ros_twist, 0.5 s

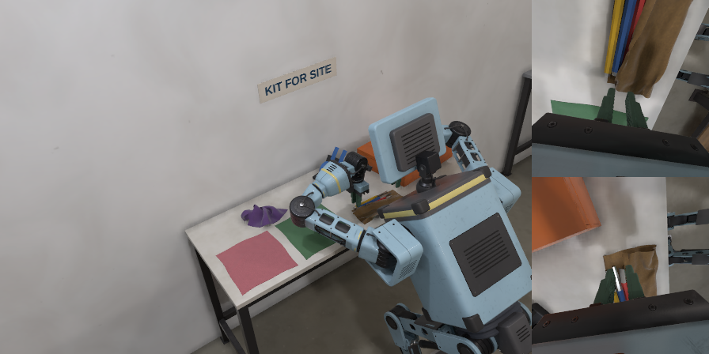R 427 -107 69, -1 1 -100, -100 0 1, 19. L 434 110 68, 1 -1 -100, -100 2 -1, 19. Base. Camera -668 1016 1213, 75 -34 -56, -49 -86 -13

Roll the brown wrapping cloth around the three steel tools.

right_twist: {linear: {x: 0.060, y: -0.012, z: -0.014}, angular: {x: -0.01, y: 0.00, z: 0.00}}
right_gripper: {position: 0.019}
left_twist: {linear: {x: 0.061, y: 0.014, z: -0.014}, angular: {x: 0.03, y: 0.01, z: 0.01}}
left_gripper: {position: 0.019}
cmd_vel: {linear: {x: 0.000, y: 0.000}, angular: {z: 0.000}}
